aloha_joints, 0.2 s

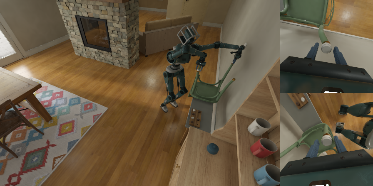R joints 134 10 -115 109 -51 66 152, 342 8 1079, 1 1 -100, -95 -33 -1, 50. L joints 116 66 -111 54 -83 98 -162, 466 593 1079, 0 0 -100, -52 85 0, 50. Torso joints 413. Base. Camera 1199 -1406 2033, -63 37 -69, 51 86 0
[2.018, 1.156, -1.940, 0.949, -1.452, 1.707, -2.828, 0.45, 2.333, 0.180, -2.002, 1.903, -0.893, 1.149, 2.648, 0.45, 0.413, 0.000, 0.000, 0.000]

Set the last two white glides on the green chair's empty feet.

[2.053, 1.135, -1.930, 0.918, -1.462, 1.754, -2.726, 0.45, 2.340, 0.207, -1.952, 1.884, -0.879, 1.216, 2.529, 0.45, 0.414, 0.000, 0.000, 0.000]
